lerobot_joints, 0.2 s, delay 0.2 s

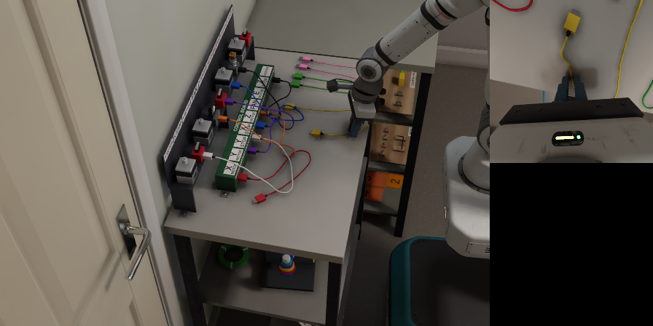R joints 12 6 138 9 28 -32, 419 -62 16, 16 4 -99, 21 -98 0, 11. Torso joints 400. Base. Camera 438 1260 1314, 14 -66 -73, -99 -15 -6
{"j1.pos": 12.3, "j2.pos": 6.4, "j3.pos": 137.6, "j4.pos": 9.1, "j5.pos": 27.5, "j6.pos": -32.0, "grip.pos": 10, "t1.pos": 399.9, "forward.pos": 0.0, "left.pos": 0.0, "turn_left.pos": 0.0}

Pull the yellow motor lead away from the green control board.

{"j1.pos": 12.4, "j2.pos": 4.7, "j3.pos": 137.2, "j4.pos": 9.0, "j5.pos": 29.1, "j6.pos": -31.4, "grip.pos": 13, "t1.pos": 400.0, "forward.pos": 0.0, "left.pos": 0.0, "turn_left.pos": 0.0}
